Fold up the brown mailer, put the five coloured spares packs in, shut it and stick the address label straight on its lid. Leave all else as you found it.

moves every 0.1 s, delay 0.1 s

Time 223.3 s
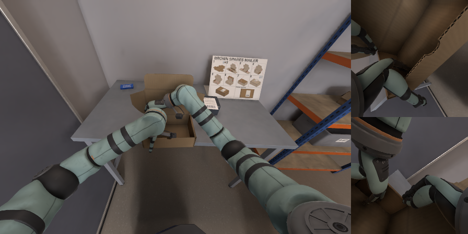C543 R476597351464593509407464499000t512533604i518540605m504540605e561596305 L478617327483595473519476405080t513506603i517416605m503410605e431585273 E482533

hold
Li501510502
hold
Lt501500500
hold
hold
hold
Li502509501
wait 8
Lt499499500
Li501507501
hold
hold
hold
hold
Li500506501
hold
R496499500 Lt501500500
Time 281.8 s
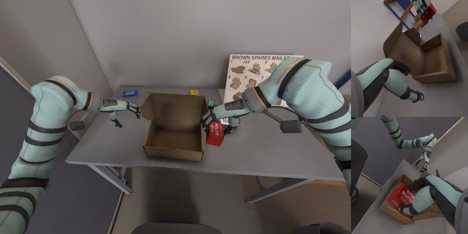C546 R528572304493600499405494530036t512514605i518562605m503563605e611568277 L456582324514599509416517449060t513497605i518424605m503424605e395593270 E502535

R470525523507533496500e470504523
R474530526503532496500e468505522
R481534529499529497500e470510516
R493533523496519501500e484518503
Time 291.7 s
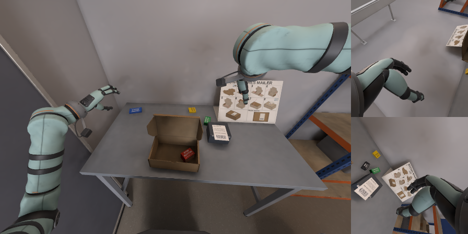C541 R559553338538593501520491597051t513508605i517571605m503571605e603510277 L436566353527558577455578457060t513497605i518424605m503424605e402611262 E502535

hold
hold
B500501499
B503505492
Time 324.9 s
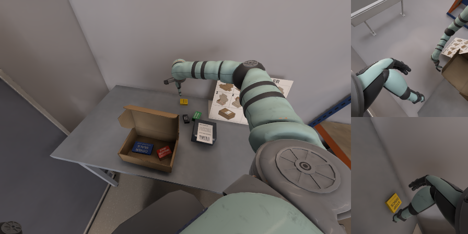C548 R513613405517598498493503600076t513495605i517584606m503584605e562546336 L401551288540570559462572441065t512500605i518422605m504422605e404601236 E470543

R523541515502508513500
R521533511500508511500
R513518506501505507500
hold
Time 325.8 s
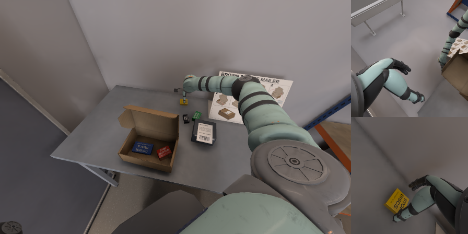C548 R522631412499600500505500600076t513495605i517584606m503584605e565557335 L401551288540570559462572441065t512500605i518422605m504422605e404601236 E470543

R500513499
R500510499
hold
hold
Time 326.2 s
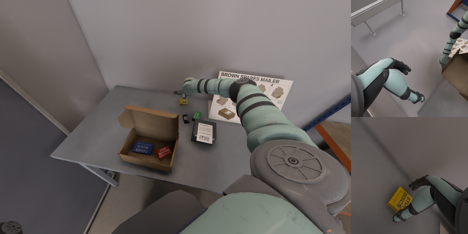C548 R522635412499600500505500600076t513495605i517584606m503584605e564560335 L401551288540570559462572441065t512500605i518422605m504422605e404601236 E470543

hold
hold
R500506499t500502500i500498500m500497500
R500513499500499500500t500504500i500496500m500495500
R500509499t500504500i500496500m500495500
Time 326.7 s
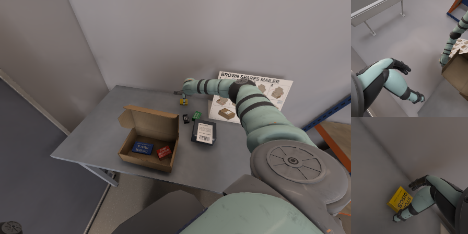C548 R522637412499600500505500600075t513496605i517583606m503583605e563561335 L401551288540570559462572441065t512500605i518422605m504422605e404601236 E470543

Rt500504500i500496500m500495500
Rt500504500i500497500m500495500
R500498498t500504500i500496500m500495500
Rt500503500m500495500
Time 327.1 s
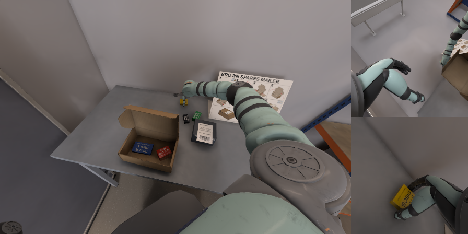C548 R522639412499600500504500600064t513501605i517578606m503577605e563563334 L401551288540570559462572441065t512500605i518422605m504422605e404601236 E470543

Rt500503500i500497500m500495500
Rt500503500i500496500m500495500
Rt500503500m500495500
Rt500503500i500497500m500495500
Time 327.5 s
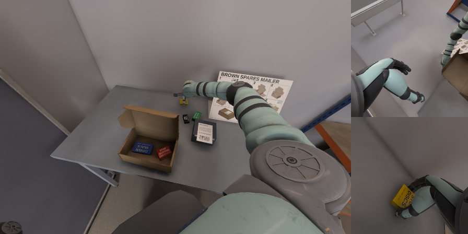C548 R522639412499600500504500600055t513504605i517574606m503571605e562563335 L401551288540570559462572441065t512500605i518422605m504422605e404601236 E470543

Rt500499500i500496500m501500500
Rm500501500
R501495499i500496500
R501492499t500499500i500496500
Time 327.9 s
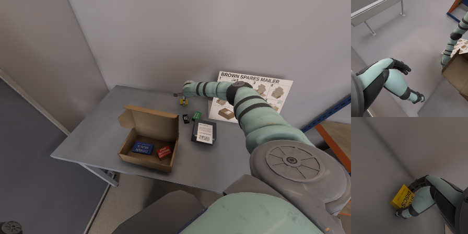C548 R522639412499600500504500600053t513504605i517570606m504570605e562563335 L401551288540570559462572441065t512500605i518422605m504422605e404601236 E470543

R500489498i500496500
R500486498t500504500i500498500m500498500
R500482498t500513500i500495499m500496499
R500481498t501520499i500490499m500494499
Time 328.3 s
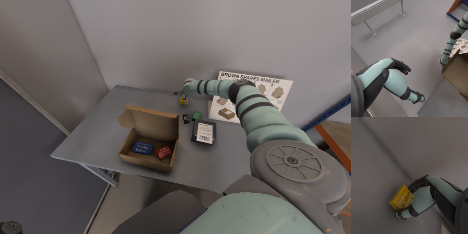C548 R522636412499600500504500600053t513503605i517567606m503570605e564561335 L401551288540570559462572441065t512500605i518422605m504422605e404601236 E470543

R500487499t501520498i500488498m500494499
Rt501520498i500487498m500493499
Ri500486498m500492499
hold
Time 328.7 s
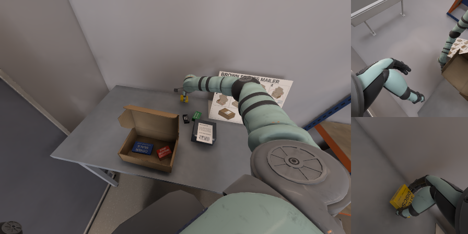C548 R522631412499600500504500600049t513506605i518567605m503568605e566558335 L401551288540570559462572441065t512500605i518422605m504422605e404601236 E470543

R499495497
R493481491503499501500e506488500
R485466485506497501500e511478499
R477463478501494501500e507478499
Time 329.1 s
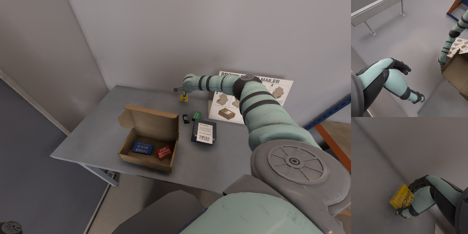C548 R521628411499600502504498600049t513506605i518567605m503568605e567555334 L401551288540570559462572441065t512500605i518422605m504422605e404601236 E470543

R471467474493492501500e498482501
R464471481487496500500
R459475490482500499500
R459488492482501502500
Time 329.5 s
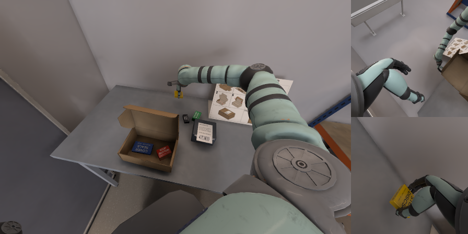C548 R509614402498600495496505600049t513506605i518567605m503568605e566547335 L401551288540570559462572441065t512500605i518422605m504422605e403601237 E470543

R465501490486502507500
R481503492492502506500
R495500496
hold
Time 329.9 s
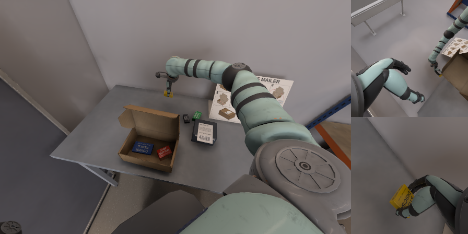C548 R495612398492596474497526597049t513506605i518567605m503568605e554549336 L401551288540570559462572441065t512500605i518422605m504422605e404601236 E470543

hold
B499500500
B491504500
B478510500
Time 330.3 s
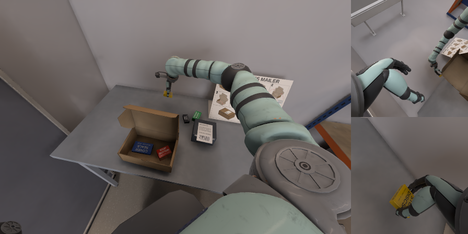C548 R494612398491596474497526597049t513506605i518567605m503568605e553549337 L401551288540570559462572441065t512500605i518422605m504422605e404601236 E470543

B465515500
B457518499
B454520499
B459518500
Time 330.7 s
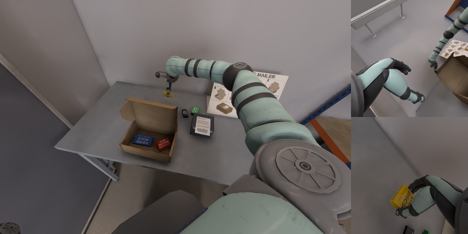C549 R495612397491596474497526597049t513506605i518567605m503568605e555548335 L402551287540570559462572441065t512500605i518422605m504422605e404601234 E470543

B470513500
B484506500
hold
hold
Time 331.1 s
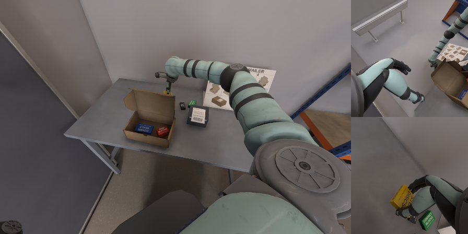C548 R494611400491596475497525597049t513506605i518567605m503568605e552550340 L401551289540569560463572442065t512500605i518422605m504422605e404601240 E470543

hold
hold
hold
hold
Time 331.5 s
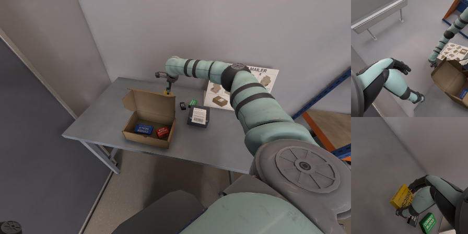C549 R494613398491596474497526597049t513506605i518567605m503568605e554549336 L401551288540570559462572441065t512500605i518422605m504422605e404601235 E470543

hold
hold
hold
R492481485500496502500
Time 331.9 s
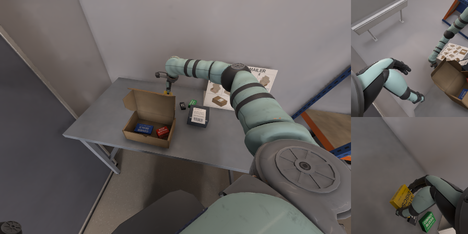C548 R494612398491596474497526597049t513506605i518567605m503568605e553549337 L401551288540570559462572441065t512500605i518422605m504422605e404601237 E470543

R484462470501492503500
R486449468504493503500
R489442471506495503500
R491440473508498502500t502520498i499487498
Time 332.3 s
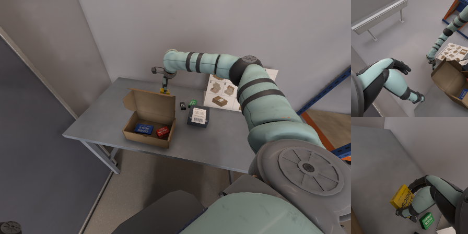C548 R489599389490597477489522597049t513506605i518567605m503568605e559541336 L401551288540570559462572441065t512500605i518422605m504422605e404601236 E470543

R491442471508500501500
R488449463507500499500
R483457455506501498500
R478469448503502497500e482471494
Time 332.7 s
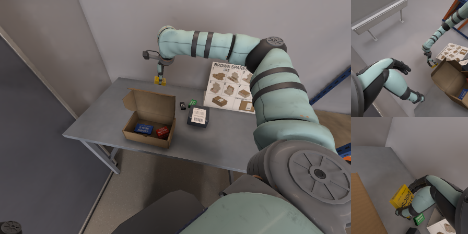C548 R485575376489599489487510599049t514506605i517567605m503567605e564528333 L401551288540570559462572441065t512500605i518422605m504422605e404601236 E470543

R475481443501502495500e473474495
R473491441500502494500e467477495
R471500442499501494500
R469511446500501495500
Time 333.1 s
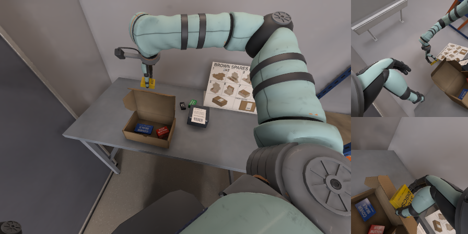C548 R474567353495600493490507599049t514506605i517567605m503567605e554517330 L401551288540570559462572441065t512500605i518422605m504422605e404601237 E470543

R469522453502500496500
R472536473505499500500t500520498
R476549493508497503500
R484556509507496504500
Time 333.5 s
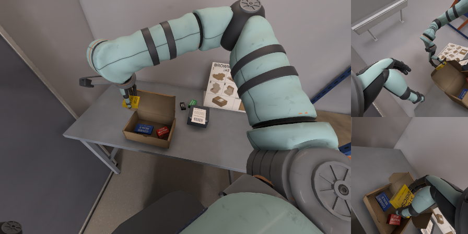C548 R461577335499600497491503600049t514506605i517567605m503567605e535515329 L401551288540570559462572441065t512500605i518422605m504422605e404601237 E470543

R492557519505495504500
R499554522502495503500
R504549521500496500500
R508543519498496498500
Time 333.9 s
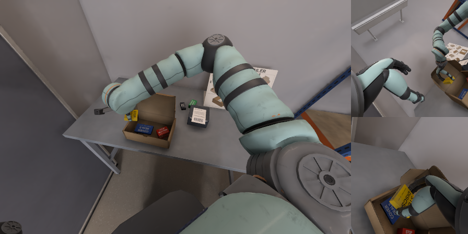C548 R455602341496600504484495599049t514506605i517567605m503567605e529532332 L401551288540570559462572441065t512500605i518422605m504422605e404601236 E470543

R509537517497496498500
R507533511498498498500t499520498m501493499
R504532504
R502532501
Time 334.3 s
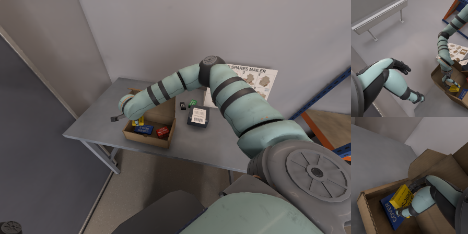C548 R458620348500600500480500598049t513506605i517567605m503567605e531544335 L401551288540570559462572441065t512500605i518422605m504422605e404601236 E470543

R501530499500500501500
R502522499
R502514499
R501506500
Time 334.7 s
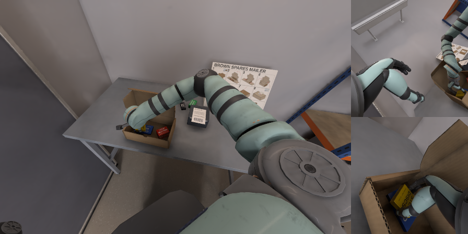C548 R458633348499600500480500598049t512506605i517567605m504568606e529553334 L401551288540570559462572441065t512500605i518422605m504422605e404601236 E470543

R501500500
hold
hold
Rt501515499i500490499m500495499
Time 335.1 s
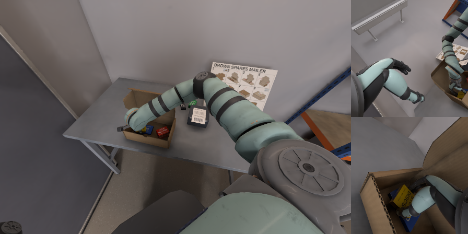C548 R458634348499600500480500598049t512506605i517567605m504568606e529555334 L401551288540570559462572441065t512500605i518422605m504422605e404601237 E470543

Rt500505500i500497500m500498500
Rt500499500i500501500m500501500
Rt500499500i500501500m500501500
Rt500499500i500502500m500502500
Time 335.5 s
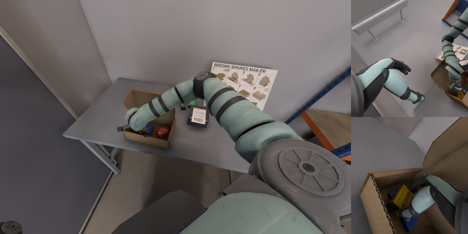C548 R458634348499600500480500598051t512505605i517568606m504568606e529555334 L401551288540570559462572441065t512500605i518422605m504422605e404601237 E470543

Rt500498500i500502500m500503500
Rt500495500i500507500m500507500
Ri500508500m500507500
Rt500498500
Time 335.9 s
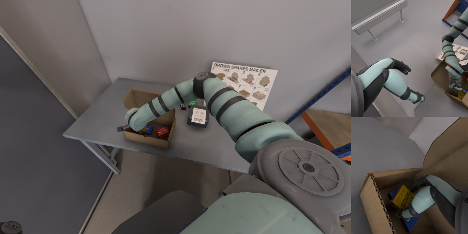C548 R458635348499600500480500598057t512502605i517571606m504572606e529555334 L401551288540570559462572441065t512500605i518422605m504422605e404601237 E470543

Rt500502500
R501496499
R501481499
R501464500
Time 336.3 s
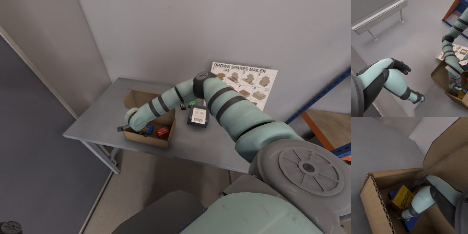C548 R458634348499600500480500598064t512501605i518577606m504577606e529555334 L401551288540570559462572441065t512500605i518422605m504422605e404601237 E470543

R501457499
R501459499e503472500
R501475499e502483500
R501491499e500497500
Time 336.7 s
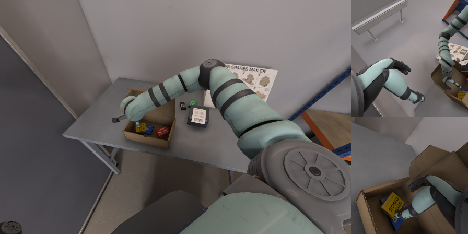C548 R458618348499600500480499598063t512501605i518577606m504577606e532544335 L401551288540570559462572441065t512500605i518422605m504422605e404601237 E470543

Re499501500
hold
R500496497500498499500t500496500i500503500m500504500
R493479487503487498500t500491500i500509500m500510500
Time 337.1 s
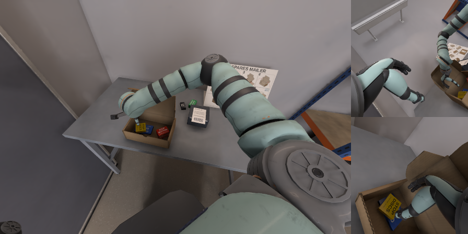C548 R458616348499600500480500598063t512501605i518577606m504577606e532542335 L401551288540570559462572441065t512500605i518422605m504422605e404601236 E470543

R486462476505477497500t500490499i500509499m500510500
R484449474506478499500
R484442476507483502500
R487439480506488504500i500501500
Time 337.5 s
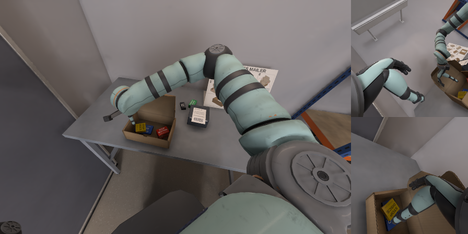C548 R453601340501600507455494589081t512492604i518586605m504587606e532534334 L401551288540570559462572441065t512500605i518422605m504422605e404601236 E470543

R490438486505493506500
R495438497505497506500e509470492
R502441511504500505500e515474493
R512457530503504503500e522486498
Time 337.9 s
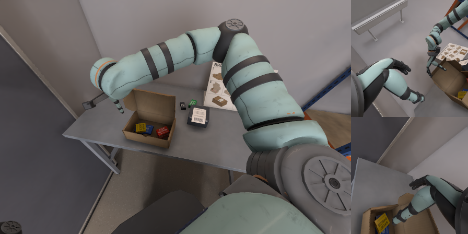C548 R448575335492598516445482582081t512491604i518588605m504587606e535520331 L401551288540569559462572442065t512500605i518422605m504422605e404601237 E470543

R522477547502507500500
R528494555501509498500
R531507556500510498500
R532517553499510497500
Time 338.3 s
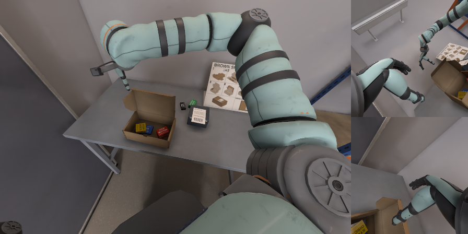C548 R456563354493598519453480586081t512491604i518587605m504587606e545518331 L401551288540570559462572441065t512500605i518422605m504422605e404601237 E470543

R532525548498509497500
R533531543497508497500
R534536540496508498500
R533540536496508498500
